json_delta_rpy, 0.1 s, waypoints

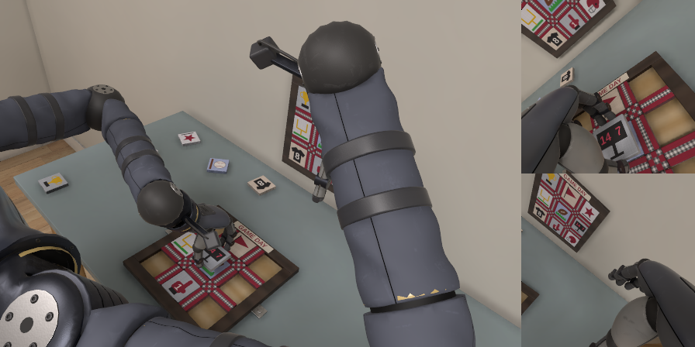R 437 -312 377, 0 0 -100, 100 0 0, 96, tips 15 -12 123, 21 106 124, 4 106 125, -13 107 122, -28 104 102. L 406 -93 65, 0 1 -100, -100 2 0, 53, tips 15 -9 125, 24 -77 126, 6 -77 125, -10 -41 61, -22 -40 55. Camera 9 -491 721, 63 47 -62, 64 -77 7

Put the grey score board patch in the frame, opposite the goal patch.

{"right": {"position": {"x": -0.8, "y": 0.0, "z": -0.5}, "rotation": {"roll": 0.1, "pitch": 0.0, "yaw": -0.2}, "thumb": {"thumb_x": -0.1, "thumb_y": 0.1, "thumb_z": 0.0}}, "left": {"position": {"x": -2.1, "y": -69.5, "z": -24.0}, "rotation": {"roll": -0.4, "pitch": 0.4, "yaw": -1.9}, "grip": 0.41, "thumb": {"thumb_x": 0.1, "thumb_y": -4.7, "thumb_z": -0.1}, "index": {"index_x": -0.3, "index_y": 1.3, "index_z": -0.3}, "middle": {"middle_x": -0.1, "middle_y": 2.3, "middle_z": -0.6}, "ring": {"ring_x": -0.1, "ring_y": 0.7, "ring_z": 0.8}, "little": {"little_x": 0.3, "little_y": 0.0, "little_z": -0.1}}}
